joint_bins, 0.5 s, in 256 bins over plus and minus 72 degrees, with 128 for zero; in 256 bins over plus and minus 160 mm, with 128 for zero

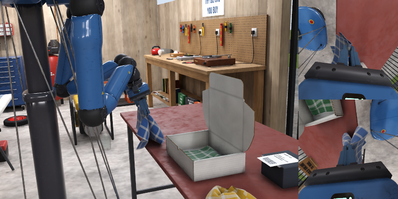R joints -52 -10 131 -16 -109 -43, 317 -7 166, 32 -1 -95, -95 4 -32, 3. L joints -20 -24 142 -6 -100 -74, 324 152 167, 32 0 -95, 95 -4 32, 11. Torso joints 725. Base. Camera -19 -1316 527, 25 94 -22, 96 -27 -5

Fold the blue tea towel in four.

129 126 130 128 129 125 16 123 126 129 125 129 134 14 128 128 128 128
